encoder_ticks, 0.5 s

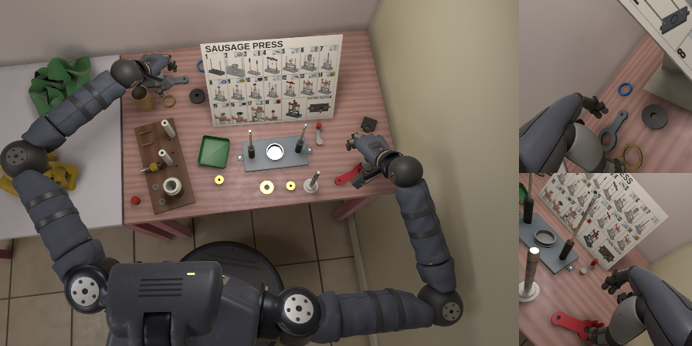R joints 65 79 -50 109 91 -70 0, 500 -360 891, -1 0 -100, 88 48 0, 64, tips 15 7 124, 24 86 125, 7 86 125, -10 40 66, -22 39 60. L joints 104 44 -106 81 82 -54 34, 677 243 859, -1 -2 -100, -99 15 1, 78, tips 15 0 125, 24 -93 126, 6 -93 125, -10 -41 66, -22 -39 59. Torso joints 517. Base. Camera 150 -136 1869, 26 4 -96, 15 -99 0
2793,2949,1481,3289,3085,1253,2047,64,15,7,124,24,86,125,7,86,125,-10,40,66,-22,39,60,3235,2547,841,2973,2984,1439,2438,78,15,0,125,24,-93,126,6,-93,125,-10,-41,66,-22,-39,59,517,0,0,2048

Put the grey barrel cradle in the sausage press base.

2793,2949,1481,3289,3086,1253,2047,64,15,7,124,24,86,125,6,87,125,-10,40,66,-21,39,60,3136,2523,853,2829,2999,1520,2328,78,15,1,125,24,-93,125,6,-93,125,-10,-41,65,-21,-39,60,517,0,0,2048
